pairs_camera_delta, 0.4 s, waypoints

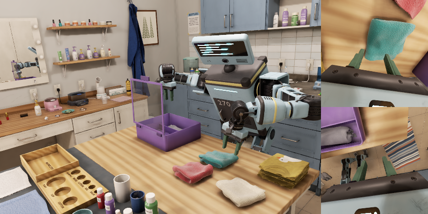R 61 -59 1775, 8 96 28, -64 -17 75, 45. L 335 202 1206, -8 90 42, -64 -37 67, 58. Base. Camera 619, -7 -96 -27

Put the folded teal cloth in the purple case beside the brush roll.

R: position x=+0 y=-1 z=+0 rotation rx=+0.0 ry=+0.1 rz=+0.0 | L: position x=-3 y=+47 z=+14 rotation rx=+0.1 ry=-2.1 rz=-1.0 | base forward=+0 left=+0 turn_left=+0.0
